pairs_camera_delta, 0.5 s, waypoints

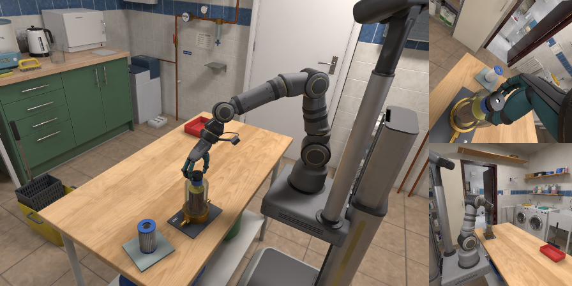R -56 100 905, -5 86 51, -76 29 -57, 45, tips 12 10 104, 18 68 105, 3 68 105. Base. Camera 1558, 6 -86 -50

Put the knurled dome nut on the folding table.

position x=+0 y=-1 z=-2 rotation rx=-3.0 ry=+44.9 rz=+26.8 grip=+1 thumb thumb_x=+0 thumb_y=+0 thumb_z=+0 index index_x=+0 index_y=+0 index_z=+0 middle middle_x=+0 middle_y=+0 middle_z=+0 | base forward=+0 left=+0 turn_left=+0.0
